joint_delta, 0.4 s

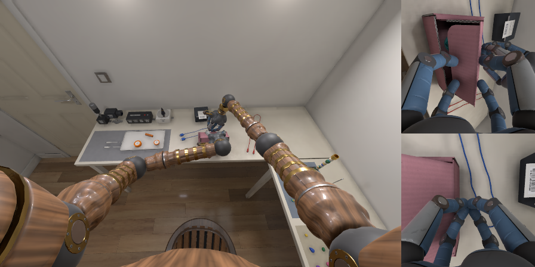R joints 7 53 -51 41 58 -78 58, 820 -21 77, -6 33 -94, 78 -57 -26, 8, tips 0 -13 178, 11 -1 179, 0 15 177, -10 0 177. L joints 25 39 -94 102 -3 -90 -55, 672 -47 142, 67 8 -74, 43 77 47, 64, tips 0 42 179, 40 -1 179, 1 -41 179, -42 0 179. Torso joints 567. Base. Camera 113 5 944, 60 5 -80, 8 -100 0

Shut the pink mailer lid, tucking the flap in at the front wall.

R500500500499500501500497t500502499i496500498m500498499r502498499 L517479426481377528560499t500499500i500500499m499499500r500499500 B500500500
